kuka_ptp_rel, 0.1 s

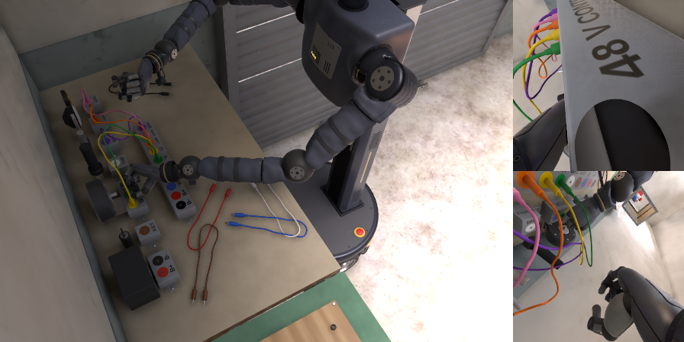R joints 52 57 -64 96 -106 -10 80, 687 -228 261, 99 -4 13, 4 100 0, 11, tips 18 28 106, 18 65 108, 6 44 75, -10 40 66, -22 39 60. L joints 44 -1 -44 50 -16 -14 -28, 770 -12 55, 91 24 -35, -28 96 -7, 0, tips 16 -37 105, 18 -57 108, 7 -45 63, -10 -43 56, -22 -42 51. Torso joints 757. Base. Camera 751 811 1214, -26 -51 -82, -89 46 0

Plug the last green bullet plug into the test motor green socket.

R: PTP_REL {A1 -0.01, A2 -0.07, A3 0.03, A4 -0.04, A5 0.03, A6 0.06, A7 -0.07}
R: GRIP(11.1)
L: PTP_REL {A1 -0.01, A2 -0.15, A3 0.33, A4 -0.69, A5 -0.46, A6 0.61, A7 0.18}
